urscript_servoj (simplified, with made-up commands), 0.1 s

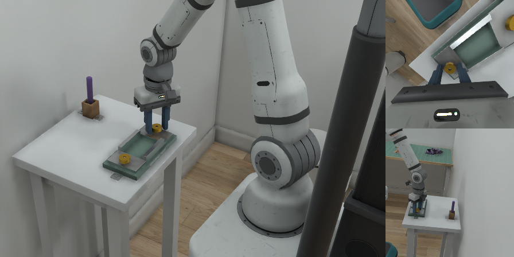R joints 11 17 129 0 34 16, 445 -75 38, 0 0 -100, 46 89 0, 36. Torso joints 404. Base. Camera -211 815 803, 43 -70 -57, -83 -55 5
servoj([0.1940, 0.2954, 2.2479, 0.0033, 0.5970, 0.2809])
rq_move(171)
set_torso([0.404])
set_base([0.000, 0.000, 0.0000])

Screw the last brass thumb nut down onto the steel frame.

servoj([0.1940, 0.2970, 2.2466, 0.0034, 0.5980, -0.1990])
